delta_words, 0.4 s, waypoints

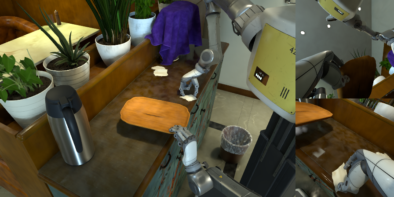R 219 733 986, 9 97 -23, -94 16 29, 29, tips 13 19 134, 17 81 136, 7 47 81, -11 43 72. L 105 676 657, -60 -12 79, -19 98 1, 1, tips 17 -40 133, 25 -60 135, 4 -56 135, -11 -60 130. Camera 1703, -1 61 79, 100 2 0

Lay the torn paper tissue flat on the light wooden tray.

R right 13 down 2 near 4 tipright 1 close 2t501502500i500500500m500500500r500500500 L right 1 up 1 tipaway 0 close 1t496461479i497516493m501512493r500505497
